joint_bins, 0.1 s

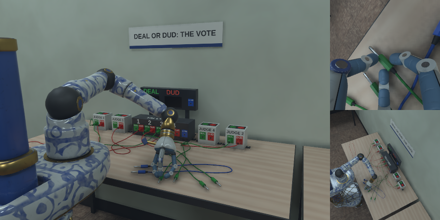R joints -21 80 -62 107 44 65 -74, 302 -221 17, -62 -13 -78, 76 16 -63, 22, tips 0 -21 147, 17 7 145, -16 7 146. Torso joints 507. Base. Camera -575 -671 489, 88 43 -21, 44 -90 -2

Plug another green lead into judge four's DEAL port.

128 128 128 128 128 128 129 23 128 131 127 124 126 127 132 126 127 128 128 128 128
